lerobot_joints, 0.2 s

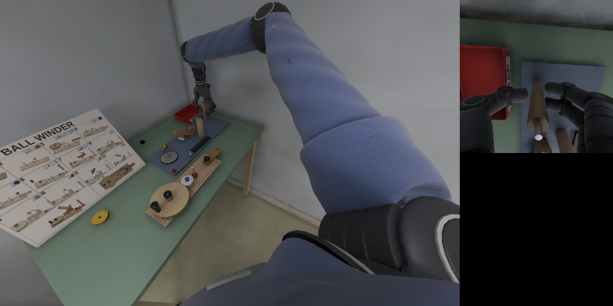R joints 110 21 -132 59 -69 33 -85, 1003 -299 61, 0 0 -100, -84 -54 0, 26, tips 0 -25 158, 15 23 160, -15 23 160. Torso joints 588. Base. Camera 131 -42 577, 63 -32 -71, -45 -89 0
{"j1.pos": 109.7, "j2.pos": 20.7, "j3.pos": -132.2, "j4.pos": 59.4, "j5.pos": -68.5, "j6.pos": 32.8, "j7.pos": -84.7, "grip.pos": 17, "thumb_x.pos": 0.0, "thumb_y.pos": -25.2, "thumb_z.pos": 158.1, "index_x.pos": 15.2, "index_y.pos": 22.9, "index_z.pos": 160.0, "middle_x.pos": -15.2, "middle_y.pos": 23.5, "middle_z.pos": 160.2, "t1.pos": 588.5, "forward.pos": 0.0, "left.pos": 0.0, "turn_left.pos": 0.0}

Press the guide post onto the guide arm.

{"j1.pos": 109.7, "j2.pos": 20.7, "j3.pos": -132.1, "j4.pos": 59.4, "j5.pos": -68.5, "j6.pos": 32.8, "j7.pos": -84.6, "grip.pos": 11, "thumb_x.pos": 0.0, "thumb_y.pos": -20.2, "thumb_z.pos": 159.1, "index_x.pos": 15.2, "index_y.pos": 17.9, "index_z.pos": 160.0, "middle_x.pos": -15.2, "middle_y.pos": 18.4, "middle_z.pos": 160.2, "t1.pos": 588.5, "forward.pos": 0.0, "left.pos": 0.0, "turn_left.pos": 0.0}
